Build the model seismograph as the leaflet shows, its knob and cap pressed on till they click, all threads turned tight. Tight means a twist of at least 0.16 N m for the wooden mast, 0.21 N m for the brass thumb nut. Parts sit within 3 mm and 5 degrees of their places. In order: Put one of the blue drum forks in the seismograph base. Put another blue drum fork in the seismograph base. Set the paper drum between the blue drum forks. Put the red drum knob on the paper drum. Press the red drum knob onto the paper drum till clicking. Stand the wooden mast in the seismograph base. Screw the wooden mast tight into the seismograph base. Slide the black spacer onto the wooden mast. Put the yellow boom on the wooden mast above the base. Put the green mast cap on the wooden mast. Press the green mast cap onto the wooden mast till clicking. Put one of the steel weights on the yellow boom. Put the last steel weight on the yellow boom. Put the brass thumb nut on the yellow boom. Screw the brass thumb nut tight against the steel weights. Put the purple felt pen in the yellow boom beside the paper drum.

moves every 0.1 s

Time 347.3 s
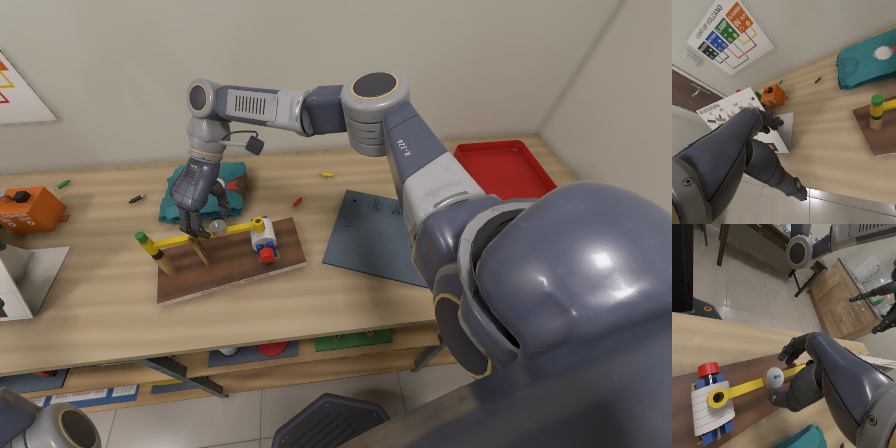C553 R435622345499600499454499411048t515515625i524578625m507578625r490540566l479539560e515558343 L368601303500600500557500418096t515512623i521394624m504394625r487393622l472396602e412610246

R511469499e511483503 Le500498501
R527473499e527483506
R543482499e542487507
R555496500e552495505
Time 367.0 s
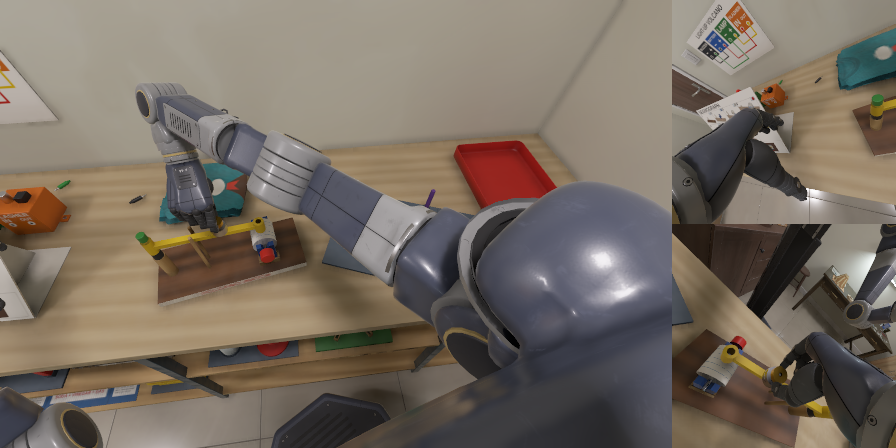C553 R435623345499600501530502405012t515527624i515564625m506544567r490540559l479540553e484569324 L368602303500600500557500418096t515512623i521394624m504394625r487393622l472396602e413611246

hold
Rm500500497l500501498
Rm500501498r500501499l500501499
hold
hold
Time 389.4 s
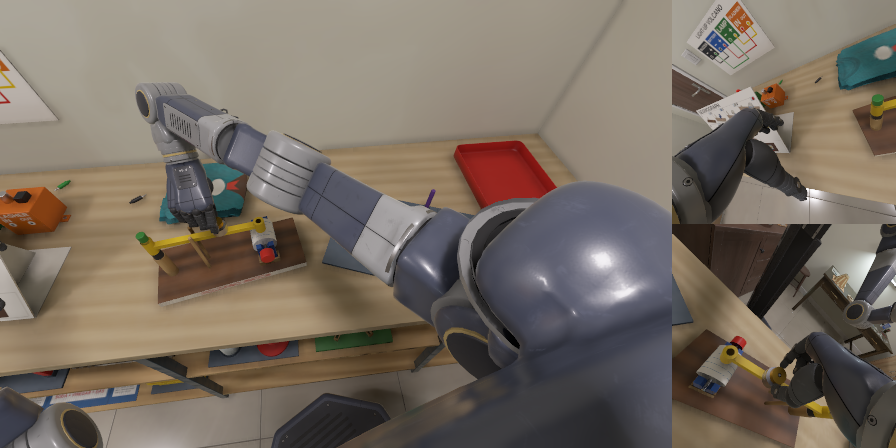C553 R438620343499600501530502405018t514523625i515568626m506544570r490540563l478540556e487566322 L371599301500600500558500418096t515512623i521394624m504394625r487393622l472396602e416608244

Rt488502500i511498500
Rt485507500i514494500
Rt489508500i511492500
Rt497509499i504492499
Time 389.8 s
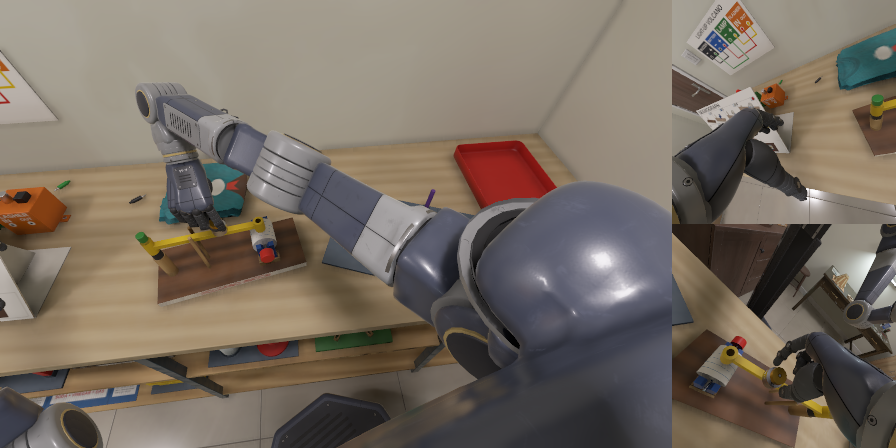C553 R438620343499600501530502405011t499528625i531563626m506544570r490540563l478540556e487566322 L371599301500600500558500418096t515512623i521394624m504394625r487393622l472396602e416608244

Rt504510499i497491498
Rt508510499i494490497
Rt509505500i495493498
Ri495494498
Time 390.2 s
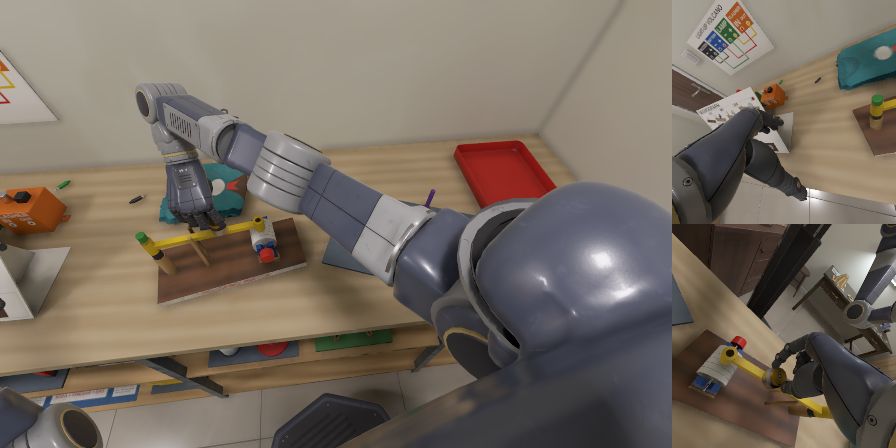C553 R435623345499600501530502405002t501534624i529558625m506544570r490540563l478540556e484569324 L368602303500600500557500418096t515512623i521394624m504394625r487393622l472396602e413611246

Rt509504500i495494498
Rt509505499i494494498
Rt511505498i494494497
Rt511506498i493494497
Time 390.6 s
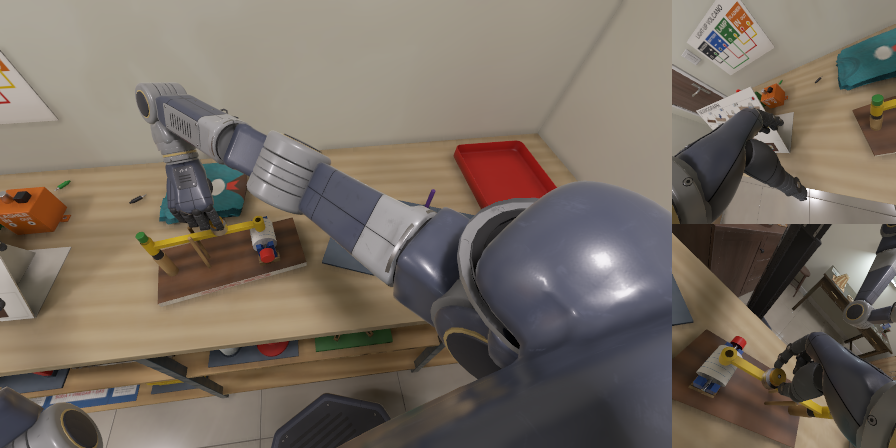C553 R438620343499600501531502405008t504530625i524561626m506544570r490540563l478540556e487566322 L371599301500600500558500418096t515512623i521394624m504394625r487393622l472396602e416608244

Rt512508498i494494497
Rt511509498i495493498
Ri497492498
Rt504499500i497502500
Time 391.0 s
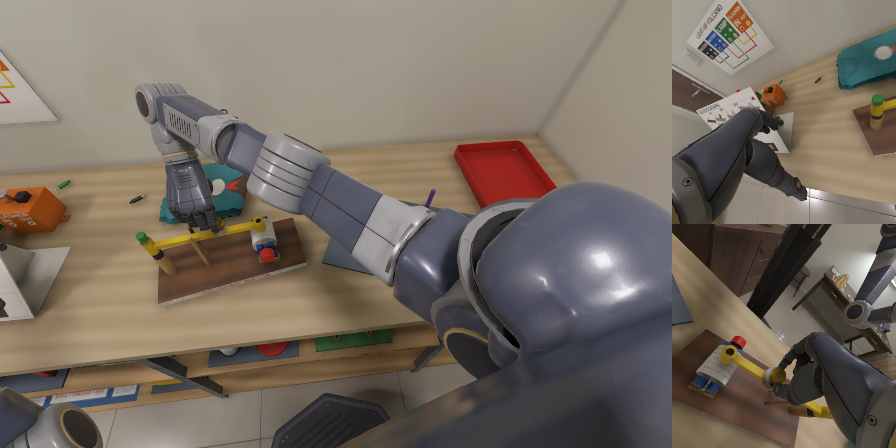C553 R435623345499600501530502405011t513528625i516564626m506544570r490540563l478540556e484569324 L368602303500600500557500418096t515512623i521394624m504394625r487393622l472396602e413611246

Rt502496500i499504500
Rt501495500i499505500
Rt497497500i503503500
Rt490500500i509500500
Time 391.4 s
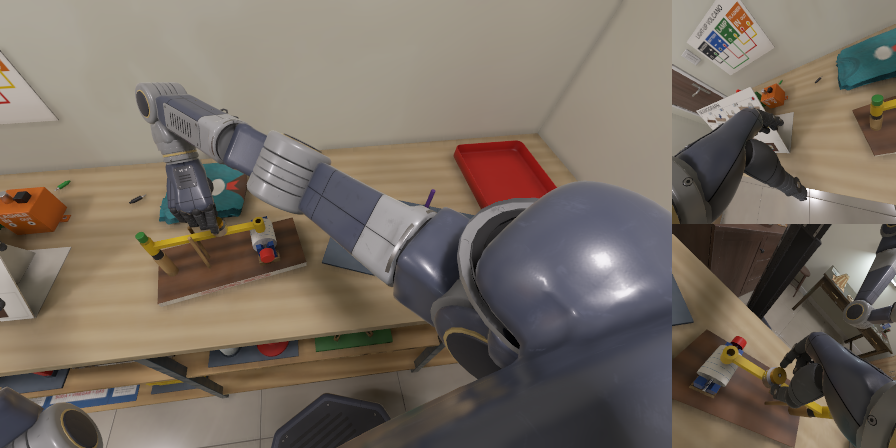C553 R438620343499600501530502405018t514523625i516568626m506544570r490540563l478540556e487566322 L371599301500600500558500418096t515512623i521394624m504394625r487393622l472396602e416608244

Rt486505500i514495500
Rt486508499i513493499
Rt493509499i506492499
Rt501509500i499492499
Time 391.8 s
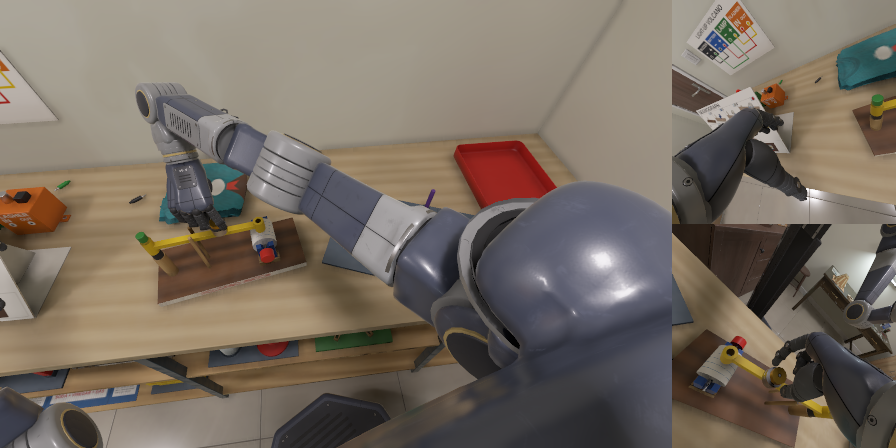C553 R438620343499600501530502405008t498530624i531561625m506544570r490540563l478540556e487566322 L371599301500600500558500418096t515512623i521394624m504394625r487393622l472396602e416608244

Rt507510499i494490498
Rt508509499i494491498
Rt509505500i496494498
Rt509504500i496494498
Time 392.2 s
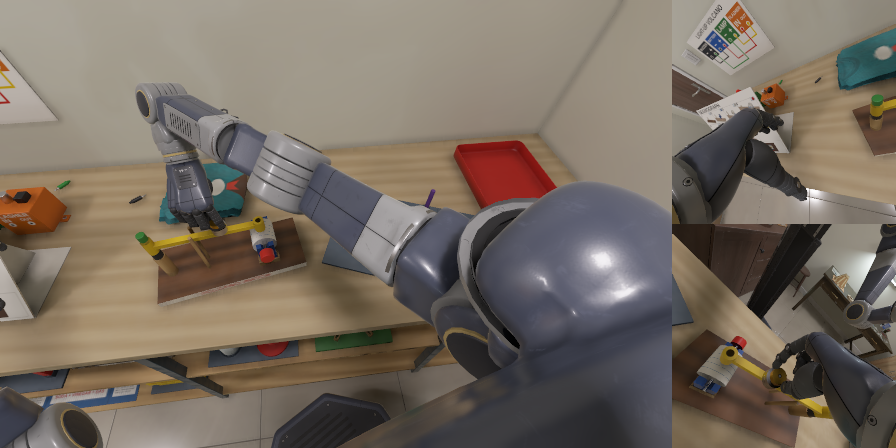C553 R435623345499600501530502405002t501534624i528558625m506544570r490540563l478540556e484569324 L368602303500600500557500418096t515512623i521394624m504394625r487393622l472396602e413611246

Rt510504499i495495497
Rt510505499i494495498
Rt511505498i494495497
Rt511507498i494494497
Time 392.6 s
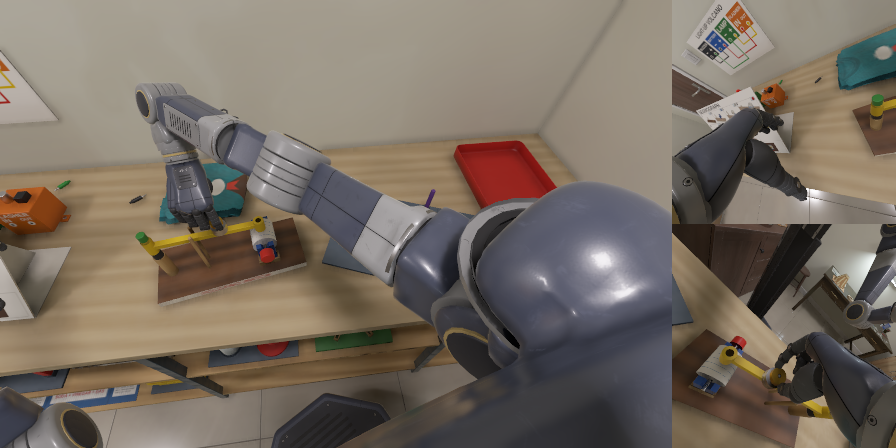C553 R435623345499600501530502405008t506530625i523561625m506544570r490540563l478540556e484569324 L368602303500600500557500418096t515512623i521394624m504394625r487393622l472396602e413611246

Rt511508498i494493498
Rt510509498i495493498
hold
Rt503498500i498503500
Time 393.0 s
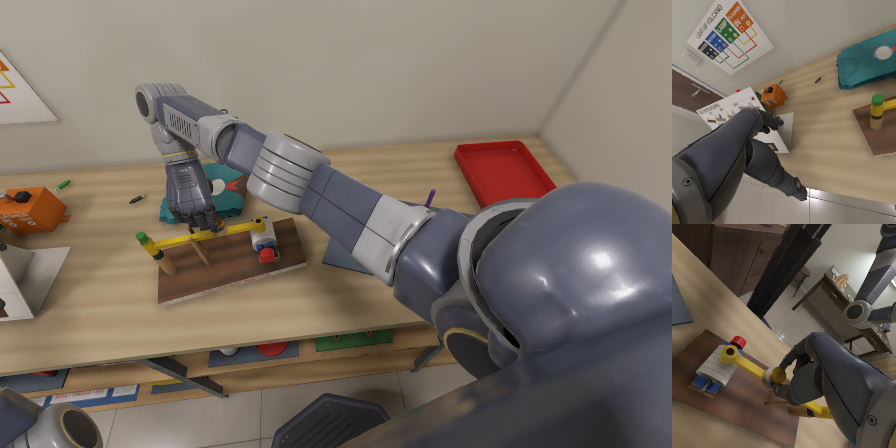C553 R435623345499600501530502405012t513527625i515563625m506544570r490540563l478540556e484569324 L368602303500600500557500418096t515512623i521394624m504394625r487393622l472396602e413611246

Rt502495500i500506500
Rt499496500i501505500
Rt493498500i507502500
Rt487503500i512497500
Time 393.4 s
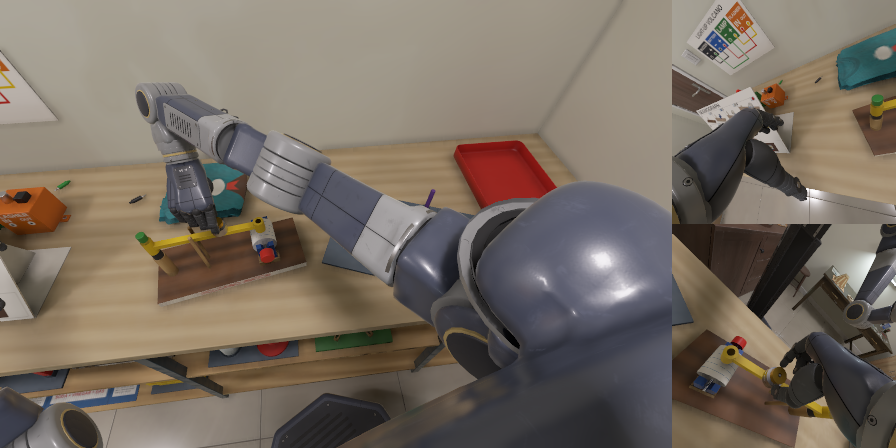C553 R438620343499600501530502405019t512523625i518569626m506544570r490540563l478540556e487566322 L371599301500600500558500418096t515512623i521394624m504394625r487393622l472396602e416608244

Rt485507500i514493500
Rt490508500i509492500
Rt498509499i502492499
Rt506510499i496491498
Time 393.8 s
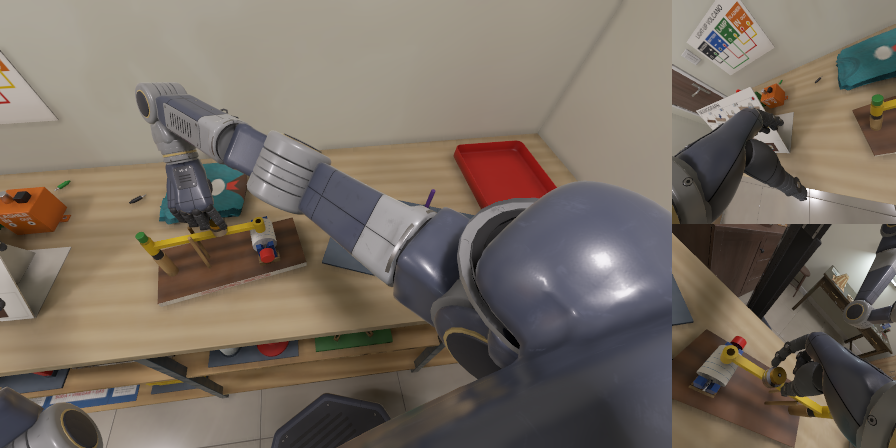C553 R438620343499600501530502405006t498531625i531560625m506544570r490540563l478540556e487566322 L371599301500600500558500418096t515512623i521394624m504394625r487393622l472396602e416608244

Rt509510499i494490498
Rt508505500i495493498
Rt508504500
Rt509504499i495494497
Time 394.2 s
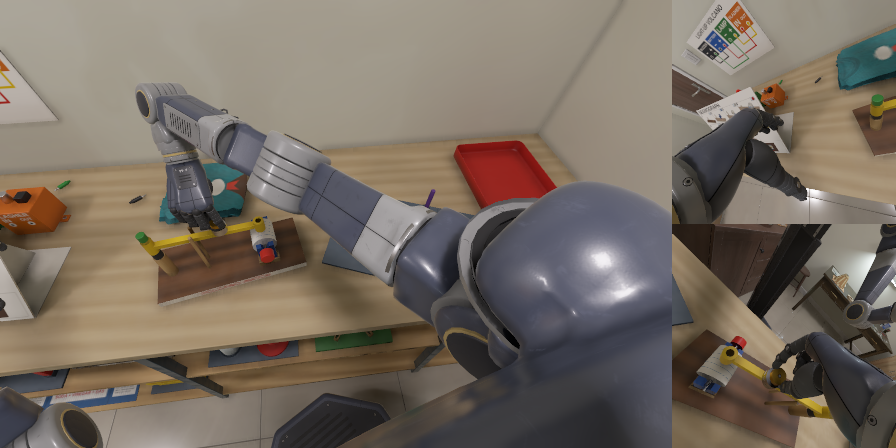C553 R438620343499600501530502405003t501533625i528558625m506544570r490540563l478540556e487566322 L371599301500600500558500418096t515512623i521394624m504394625r487393622l472396602e416608244

Rt510505499i494495498
Rt511505498i494495497
Rt512507498i494495497
Rt512508498i494494497
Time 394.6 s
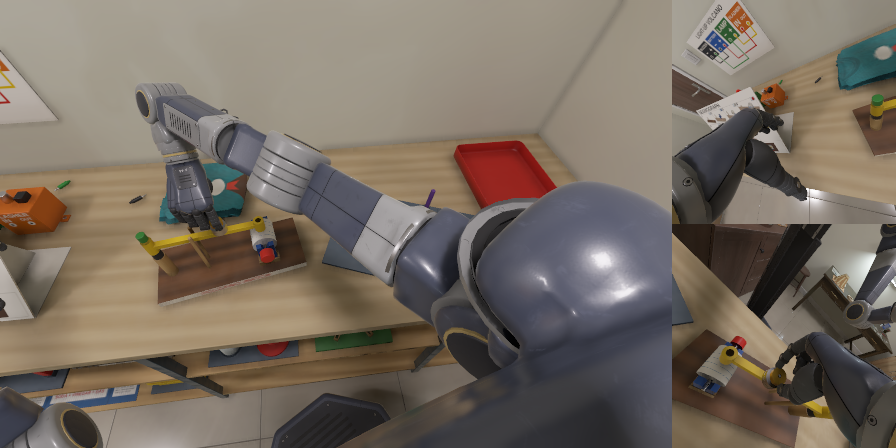C553 R435623345499600501530502405009t506528624i522561625m506544570r490540563l478540556e484569324 L368602303500600500557500418096t515512623i521394624m504394625r487393622l472396602e413611246

Rt511509498i495493498
hold
Rt504499500i497502500
Rt502496500i498505500
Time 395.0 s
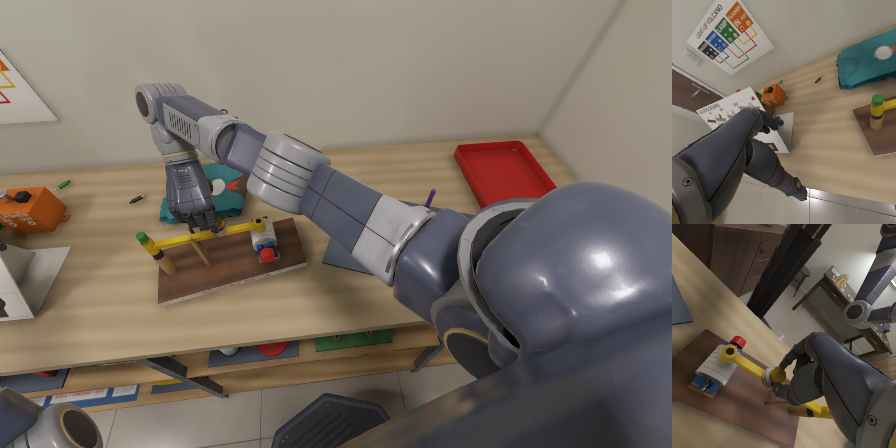C553 R435623345499600501530501405013t513527625i516564626m506544570r490540563l478540556e484569324 L368602303500600500557500418096t515512623i521394624m504394625r487393622l472396602e413611246

Rt501495500i499505500
Rt496497500i504503500
Rt490501500i511499500
Rt485506500i514494500
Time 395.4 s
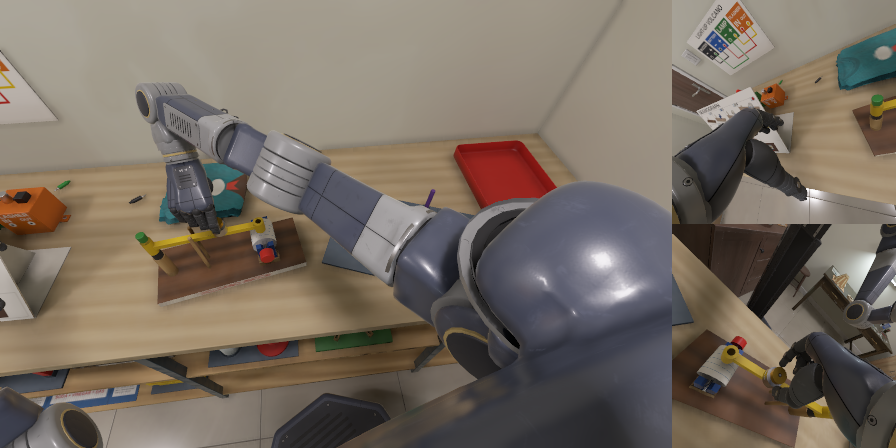C553 R438620343499600501530502405019t509523625i520568626m506544570r490540563l478540556e487566322 L371599301500600500558500418096t515512623i521394624m504394625r487393622l472396602e416608244

Rt487508500i512492500
Rt495509499i505492499
Rt503510499i498491498
Rt508511499i494490498
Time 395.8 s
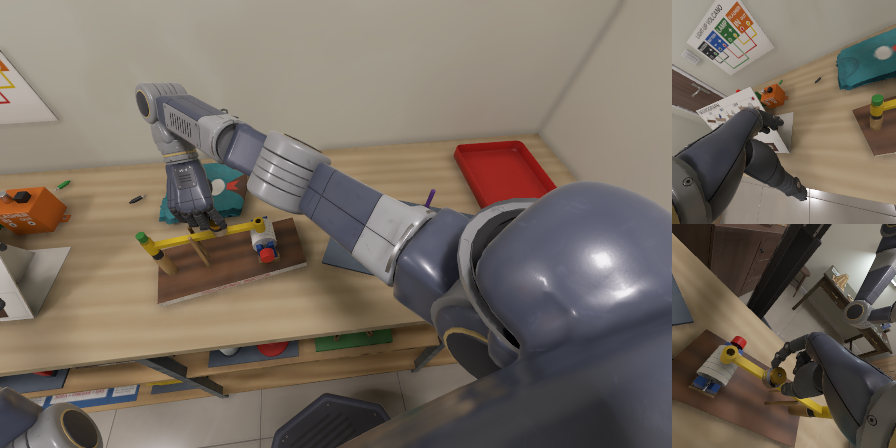C553 R438620343499600501530502405003t499533624i531559625m506544570r490540563l478540556e487566322 L371599301500600500558500418096t515512623i521394624m504394625r487393622l472396602e416608244

Rt509506500
hold
Rt509505499i495494497
Rt510505499i494494497
